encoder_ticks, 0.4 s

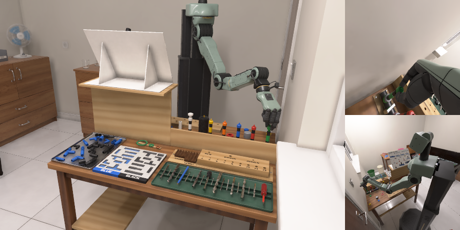R joints -14 42 73 -7 -79 10, 811 179 147, 1 0 -100, 100 5 1, 6, tips 20 38 148, 22 74 149, 8 53 76, -14 51 67. Torso joints 610. Base. Camera 1927 -451 642, -93 13 -35, 13 99 2
1887,2529,2883,1969,1154,2164,6,20,38,148,22,74,149,8,53,76,-14,51,67,610,0,0,2048

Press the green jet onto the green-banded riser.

1887,2522,2873,1969,1170,2167,0,21,48,146,23,65,147,8,53,77,-14,51,68,610,0,0,2048
